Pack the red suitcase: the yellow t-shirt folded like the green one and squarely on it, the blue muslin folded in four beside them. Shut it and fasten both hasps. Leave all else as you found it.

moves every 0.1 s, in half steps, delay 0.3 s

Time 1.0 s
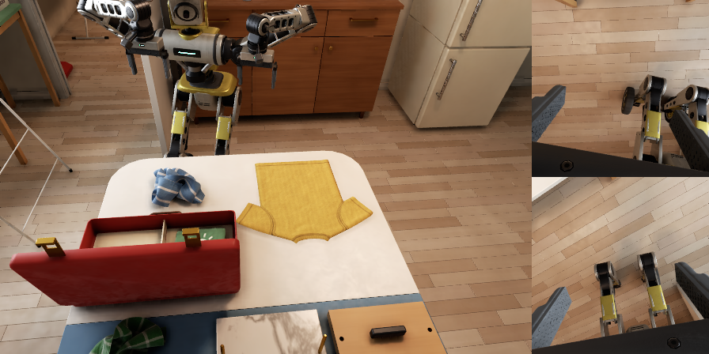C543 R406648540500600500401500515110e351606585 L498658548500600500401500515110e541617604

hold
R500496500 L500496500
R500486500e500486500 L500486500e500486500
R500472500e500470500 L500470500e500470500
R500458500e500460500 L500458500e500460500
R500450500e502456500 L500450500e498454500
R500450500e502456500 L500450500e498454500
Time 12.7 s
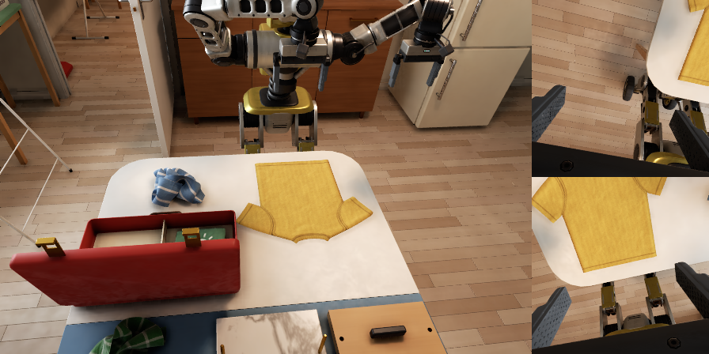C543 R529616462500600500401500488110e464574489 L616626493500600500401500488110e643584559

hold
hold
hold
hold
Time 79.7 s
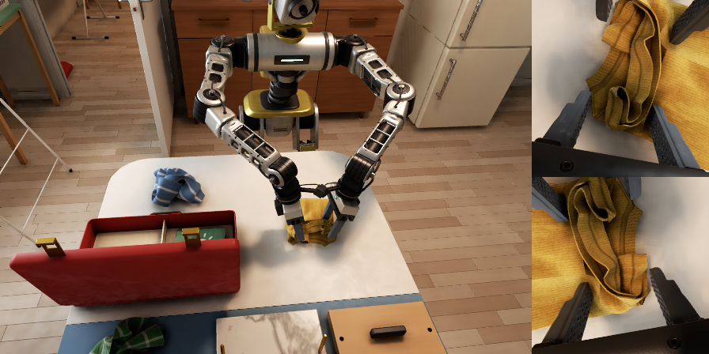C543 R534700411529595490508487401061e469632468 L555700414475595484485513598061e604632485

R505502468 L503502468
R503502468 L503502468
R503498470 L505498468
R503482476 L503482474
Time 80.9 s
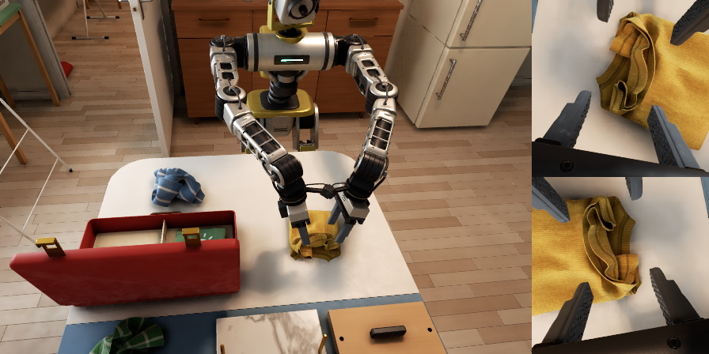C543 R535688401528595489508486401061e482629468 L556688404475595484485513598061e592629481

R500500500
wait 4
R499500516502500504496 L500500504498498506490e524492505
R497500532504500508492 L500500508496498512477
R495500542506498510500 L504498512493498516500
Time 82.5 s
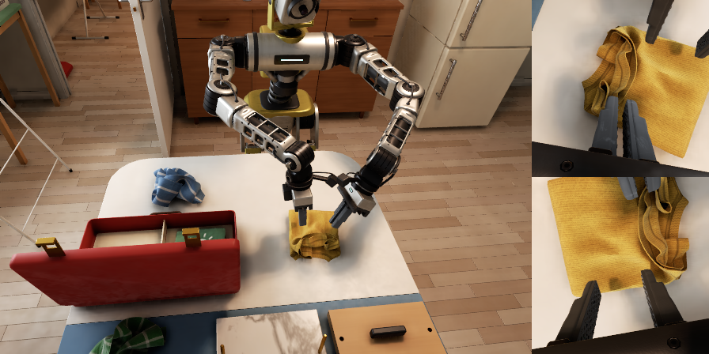C543 R535689419510600498511497401044e475624468 L556687411452584474478517596000e615632489

R506536506 L482542513500500502500
R504536502500500502500e516514503 L486544506e492516498
R502532500 L492538502e490512496
R502518500 L496522500
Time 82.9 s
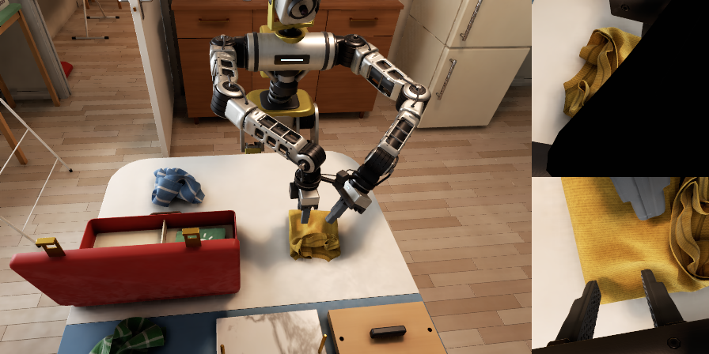C543 R537697424501600500511500401044e481627468 L552695417448581472477518596000e619637492

R500506500500500500497
R500502500500500500496
hold
hold
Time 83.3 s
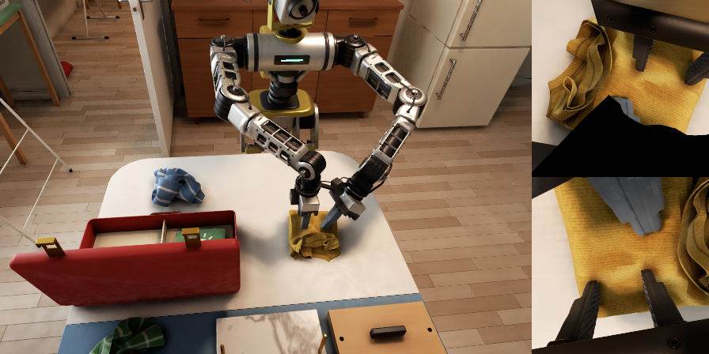C543 R537700424500600500512500401040e483629468 L552699416448581472477518596000e617638491

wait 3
R500502500500500500503
hold
R500502500
R500502500500500500497
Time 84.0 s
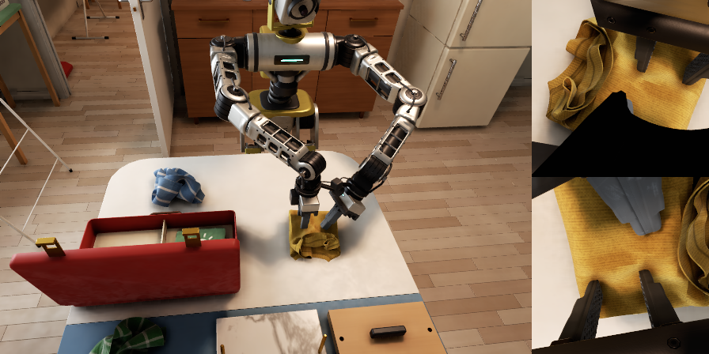C543 R537701424500600500512500401043e483629468 L552699416448581472477518596000e617638491

R500504500
R500502500500500500503
R500502500
hold
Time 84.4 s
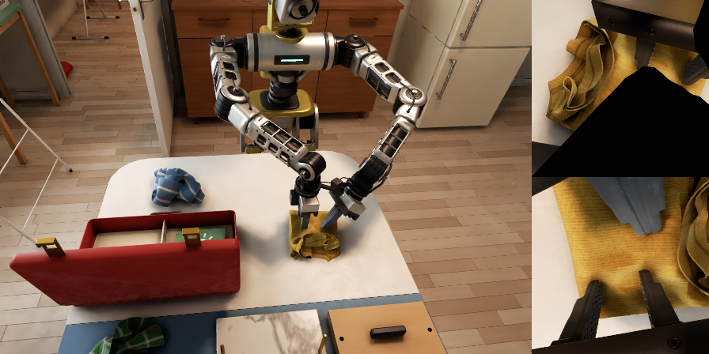C543 R537701424500600500512500401040e483629468 L552699416448581472477518596000e617638491

R500502498
hold
R500502500
hold
hold
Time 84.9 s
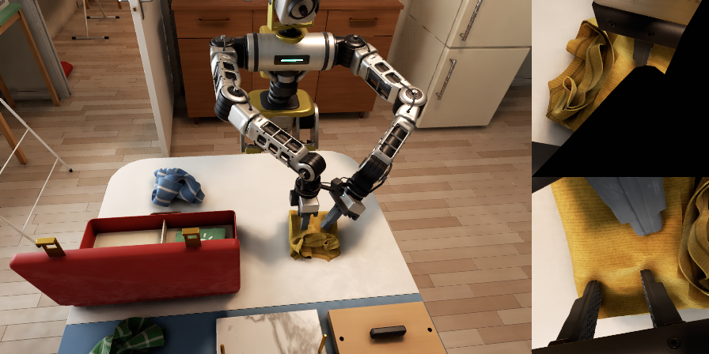C543 R537702424500600500511500401043e483630469 L552699416448581472477518596000e617638491

hold
hold
R500502500
hold
R500504500
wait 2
R500502500
hold
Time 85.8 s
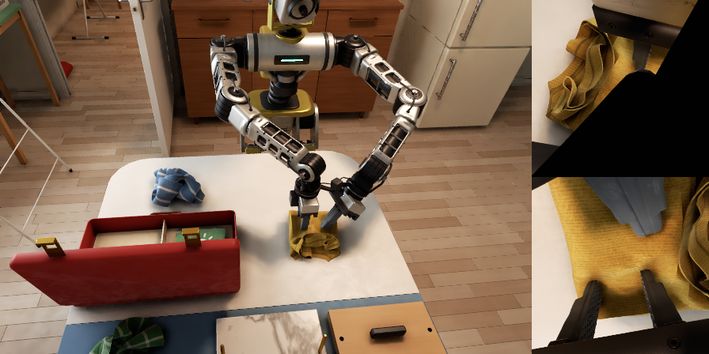C543 R537702424500600500512500401043e483630469 L552699416448581472477518596000e617638491

R500504500
hold
hold
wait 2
R500500504
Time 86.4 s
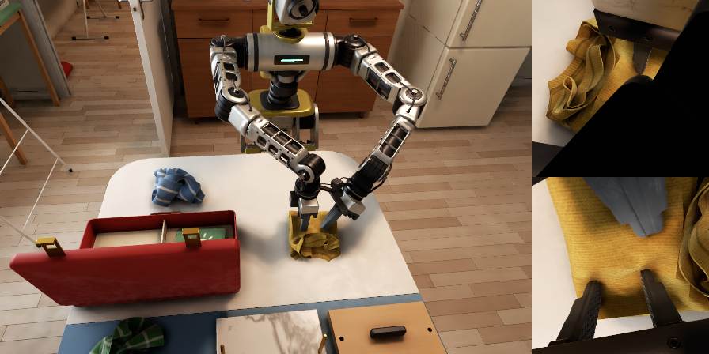C543 R537703424500600500512500401043e483630469 L552699416448581472477518596000e617638491

R500502510
R498502514
R497502520
R497502524
R497502526
R497502528
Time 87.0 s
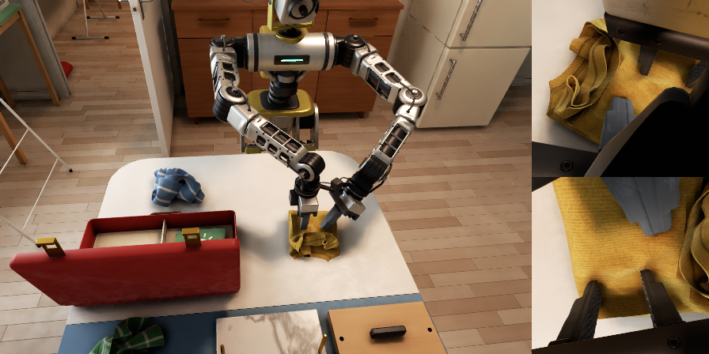C543 R537703426500600500512500401043e480629468 L552699416448581472477518596000e617638491

R495502528
R495502530
R497502530
R497502528
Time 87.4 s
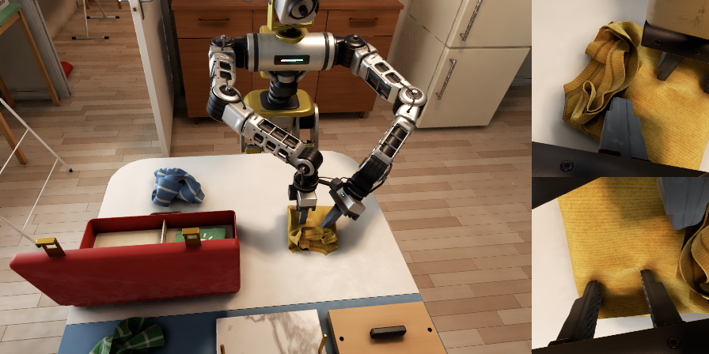C543 R536703432500600500512500401043e476628468 L552699416448581472477518596000e617638491

R495502528
R495504528
R497504528
R497502526
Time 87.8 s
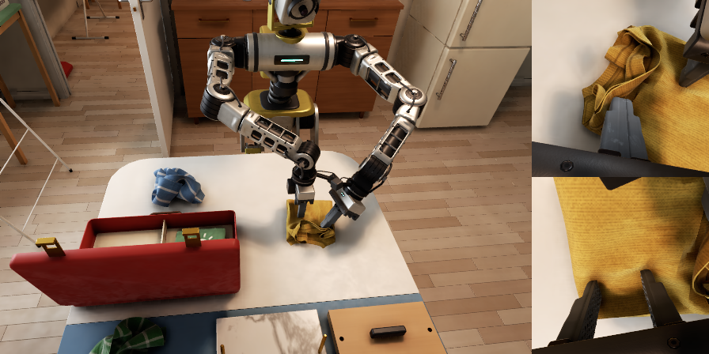C543 R535703438500600500512500401043e472627467 L552699416448581472477518596000e617638491

R497502522
R499504518
R500504512
R498502508
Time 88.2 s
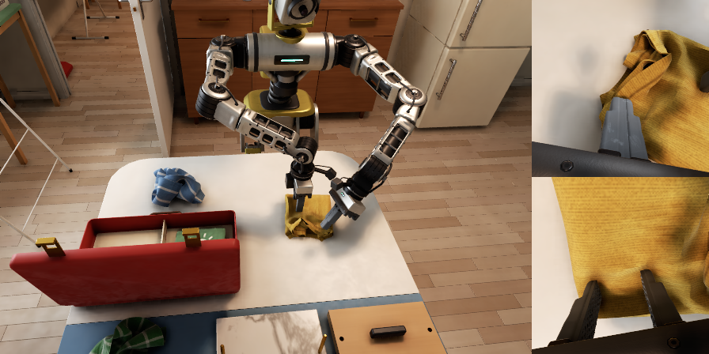C543 R534703444500600500512500401043e469626467 L552699416448581472477518596000e617638491

hold
R500504500
hold
hold
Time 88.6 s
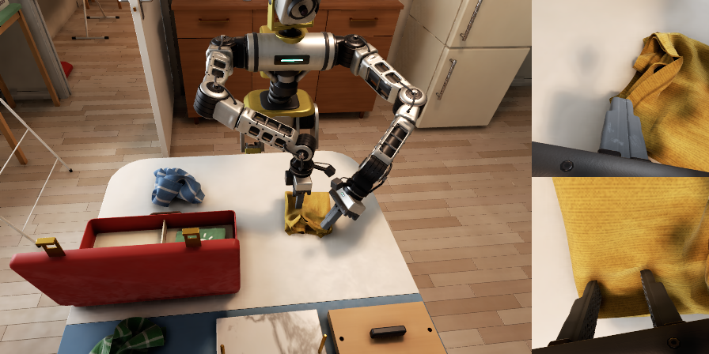C543 R534703446500600500512500401043e469626467 L552699416448581472477518596000e617638491

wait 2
R500502500 L502498500
R500502500494500500500 L512488500502500498500
R500500500490500500500 L522476501502502496500
R500498498488498500500 L526468503502502494500
R500498498486500498507 L530466505504502492500
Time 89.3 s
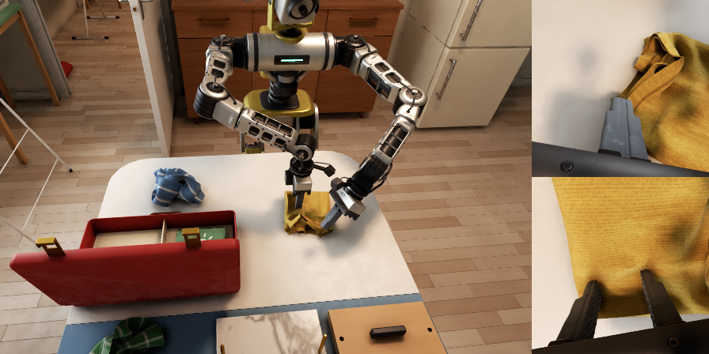C543 R534703446500600497512497401043e468626467 L553697417449582473477517596000e618638492

R500498496490500498500 L534468505504502492500
R500500492494500500517 L534468505504502492500
R502500490 L536472505504502492500
R502500490498500500511 L538474505504502492510
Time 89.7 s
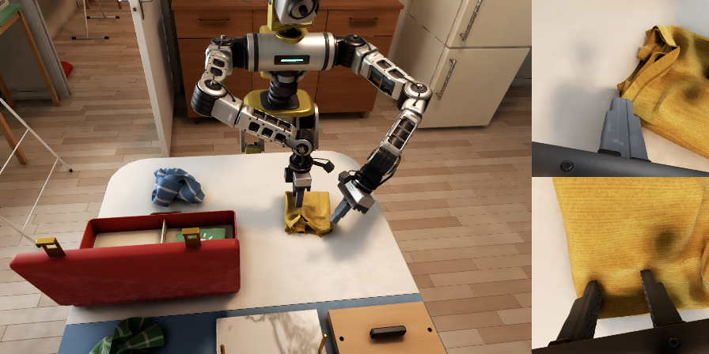C543 R534703446502599490512490401049e467624467 L559690417452584476479516596000e621633493

R502500488 L540478511506502490509
R500500488500500500511 L539480515506502490500e514472506
R500500486 L539482523508502490504e518474511
R502500486500500500511 L539482529508502490510
